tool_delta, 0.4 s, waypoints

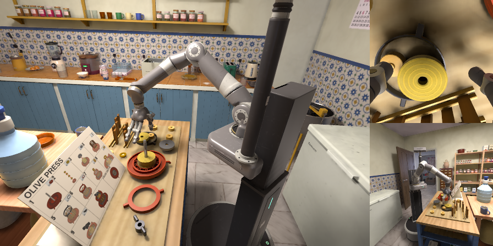R -240 653 1017, 9 100 -2, -50 3 -87, 106, tips 0 -66 176, 30 122 159, 0 64 178, -30 124 157. Base. Camera 758, 1 49 87, 100 -3 0

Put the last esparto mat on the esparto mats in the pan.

R460485510503492471499t500501500i500503497m500500500r500499501 B500500500
